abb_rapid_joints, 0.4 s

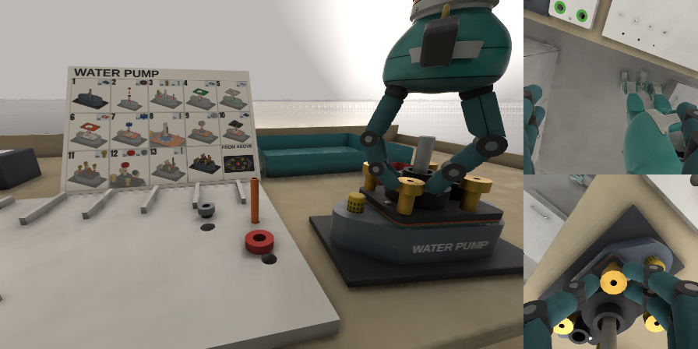R joints 56 91 -34 136 100 -93 35, 310 -298 111, -1 0 -100, 90 44 -1, 22, tips 0 -20 144, 12 19 146, -12 20 146. L joints 138 85 -83 101 -51 114 -37, 344 275 398, 0 0 -100, 0 -100 0, 126, tips 0 75 145, 12 -74 147, -12 -74 147. Torso joints 473. Base. Head -29 18. Camera 190 -45 189, 83 -45 -31, -48 -88 0
T_ROB_R: MoveAbsJ [56.0,90.6,-33.9,135.7,100.0,-93.0,35.0], vmax, fine, tool0;
T_ROB_R: g_MoveTo 22.0;
T_ROB_R: Set_thumb [0.0,-19.5,144.4];
T_ROB_R: Set_index [11.5,19.4,145.9];
T_ROB_R: Set_middle [-11.5,19.7,146.4];
T_ROB_L: MoveAbsJ [137.8,84.5,-82.7,100.6,-51.0,114.3,-36.9], vmax, fine, tool0;
T_ROB_L: g_MoveTo 126.1;
T_ROB_L: Set_thumb [0.0,75.1,145.4];
T_ROB_L: Set_index [11.5,-74.1,146.5];
T_ROB_L: Set_middle [-11.5,-74.1,146.5];
Set_torso [473.5];
Set_base [0.0,0.0,0.0];
Set_head [-28.6,18.3];

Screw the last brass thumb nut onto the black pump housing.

T_ROB_R: MoveAbsJ [54.6,89.5,-31.9,135.1,99.7,-94.5,-18.0], vmax, fine, tool0;
T_ROB_R: g_MoveTo 23.0;
T_ROB_R: Set_thumb [0.0,-20.5,145.4];
T_ROB_R: Set_index [11.5,19.9,145.9];
T_ROB_R: Set_middle [-11.5,20.6,146.3];
T_ROB_L: MoveAbsJ [137.8,84.6,-82.6,100.6,-51.0,114.3,-36.9], vmax, fine, tool0;
Set_base [0.1,0.0,0.0];
Set_head [-28.4,18.2];
